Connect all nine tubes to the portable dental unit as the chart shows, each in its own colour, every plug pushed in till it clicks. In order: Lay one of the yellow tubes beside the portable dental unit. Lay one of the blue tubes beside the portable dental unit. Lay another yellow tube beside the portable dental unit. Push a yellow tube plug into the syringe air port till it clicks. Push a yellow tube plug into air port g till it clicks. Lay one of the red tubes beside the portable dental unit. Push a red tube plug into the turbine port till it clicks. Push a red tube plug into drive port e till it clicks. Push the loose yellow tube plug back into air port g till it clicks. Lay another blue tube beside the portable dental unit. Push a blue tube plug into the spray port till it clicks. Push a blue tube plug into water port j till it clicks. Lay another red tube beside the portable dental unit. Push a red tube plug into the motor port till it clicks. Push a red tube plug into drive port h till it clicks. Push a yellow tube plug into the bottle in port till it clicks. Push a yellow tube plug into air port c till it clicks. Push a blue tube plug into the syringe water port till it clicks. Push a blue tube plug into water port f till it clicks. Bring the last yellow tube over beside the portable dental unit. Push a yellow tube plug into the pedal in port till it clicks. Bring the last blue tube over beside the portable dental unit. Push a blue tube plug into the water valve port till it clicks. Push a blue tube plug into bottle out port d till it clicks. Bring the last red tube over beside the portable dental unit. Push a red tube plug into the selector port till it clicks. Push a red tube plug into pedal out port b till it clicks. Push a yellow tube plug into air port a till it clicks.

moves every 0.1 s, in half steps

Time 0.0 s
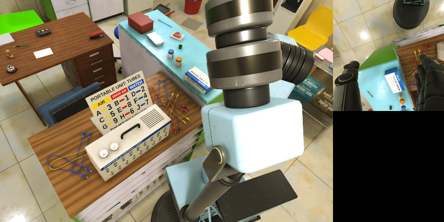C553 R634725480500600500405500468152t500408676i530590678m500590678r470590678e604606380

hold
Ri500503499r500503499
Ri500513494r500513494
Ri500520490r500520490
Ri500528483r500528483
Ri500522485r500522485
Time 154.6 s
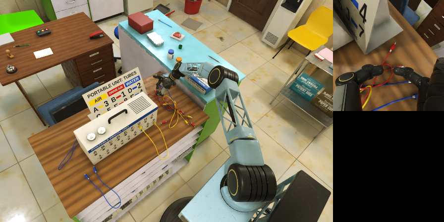C553 R510808526444583501496496600022t500476658i530623659m500521660r470625657e587685439

hold
hold
R484512499503500500500
R469526498506498500500
R459540497508498500500
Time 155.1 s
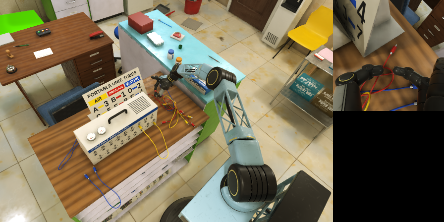C553 R506812526444583502495494600022t500476658i530623659m500521660r470625657e585687439

R458544498510498501500
R462540499510498501500
R469536498
R483532497503500500500
R496528499503500500500
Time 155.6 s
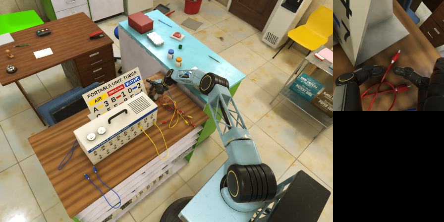C553 R498821525444582506494489599021t500477657i530623659m500521660r470625657e579697438

R500518500
Rt500502501i500502498m500497500
R501516501t500503501m500495500
Rt500503502
Rm500495500
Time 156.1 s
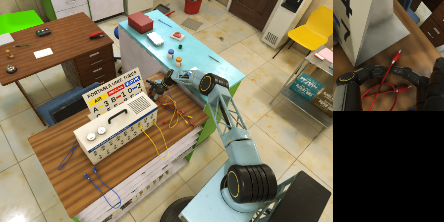C553 R498822525444582506494489599014t500480655i530622659m500517660r470625657e578697438

Rm500495500
Rt500502502m500495500
Rm500495500
Rt500502502m500495500
Rt500502502m500495500
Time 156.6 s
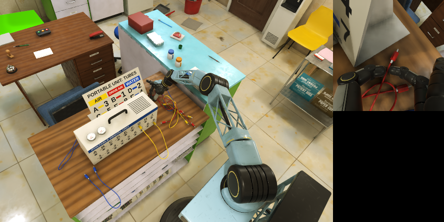C553 R498822525444582506494489599005t500482656i530622659m500510660r470625657e578697438

Rt500503502m500495500
Rm500495500
Rt500503502m500495499
Rt500503502m500495499
Rt500503502
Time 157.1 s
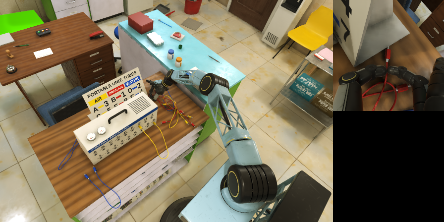C553 R498822525444582506494488599000t500484656i530622659m500506661r470625657e578697438

Rt500502500i500502498m500494496r500499501
Rt500507497i500499501m500485490r500493506
Rt500512494i500495504m500477484
Rt500513494i500492506m500477483r500492506
Ri500491507m500478484r500492506
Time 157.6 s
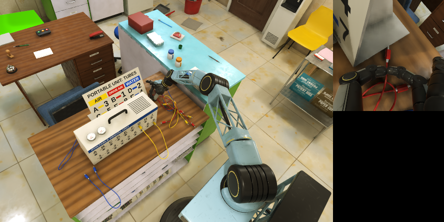C553 R498822525444582507494488599000t500485655i530615665m500504659r470620661e578697438

Ri500492506
Ri500492505r500492506
Ri500496503
Ri500496502r500492506
Ri500496502
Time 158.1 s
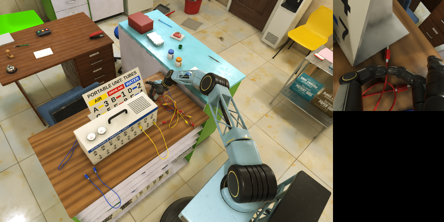C553 R498822526444582508494487599000t500485655i530606671m500504659r470618662e579697438

Ri500498501
R500502497i500496502r500492506
R499486499i500495502
R499464499t500513494
R501442499i500496502m500477483r500492505
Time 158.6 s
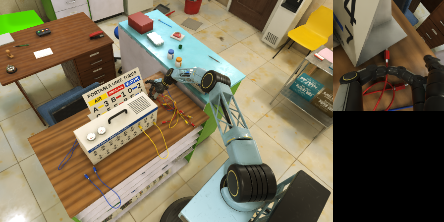C553 R498817526444582507494487599000t500486656i530599674m500504660r470611668e579693438

R501422499t500512494i500494502m500479485r500492505
R501404501t500509496i500494503m500483489r500492505
R500392503t500506498i500494502m500487492r500492505
R499388501t500508497i500498501m500484490r500492504
R499388501499500501500t500510495m500481487
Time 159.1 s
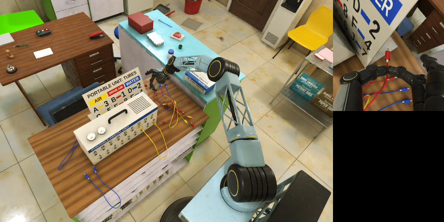C553 R498789526444582507494487599000t500486657i530593677m500505661r470599675e582671437

R500388506499502501500t500512494i500502499m500479485
R499388510496506501500t500513493m500477483r500497501
R497390514494508503500t500514492m500475481
R498390520496510504500
R499392521494512506500t500512493m500477484r500499501
